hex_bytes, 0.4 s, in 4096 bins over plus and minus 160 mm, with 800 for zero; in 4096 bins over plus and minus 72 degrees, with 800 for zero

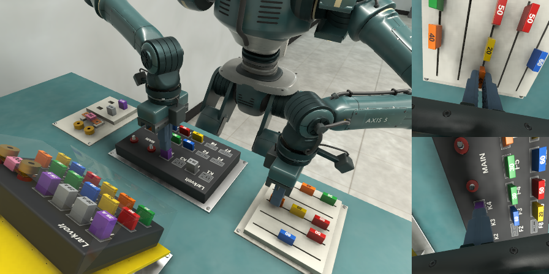R -68 388 462, 0 100 -1, 54 1 84, 0. L 181 427 352, 0 100 -1, -54 -1 -84, 8. Base. Camera 1265, 4 61 79, 100 -7 0

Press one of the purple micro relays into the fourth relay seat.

801800767800800800FF0800800800800800800FFF800800800
